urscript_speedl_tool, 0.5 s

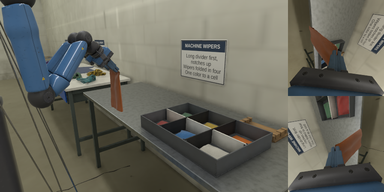R -158 174 1094, 53 71 46, -60 70 -39, 3. L -212 175 1180, 68 71 19, 61 -69 40, 3. Base. Camera 512, -1 29 96, 100 5 0

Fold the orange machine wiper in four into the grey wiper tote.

speedl(in_tool([0.007, 0.001, -0.016, -0.01, -0.01, -0.01]), a=5) # right
rq_move(255) # right
speedl(in_tool([-0.012, 0.001, -0.014, 0.01, 0.00, 0.00]), a=5) # left
rq_move(253) # left
set_base([0.000, 0.000, 0.000])
